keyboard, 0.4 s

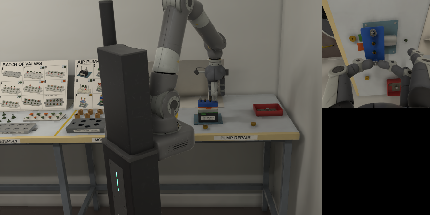R 236 600 1778, 0 100 3, 21 -3 98, 10, tips 0 -19 157, 30 95 176, 0 14 159, -30 94 176. Base. Camera 1521, -2 33 94, 100 5 0

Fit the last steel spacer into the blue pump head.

> f4 x10
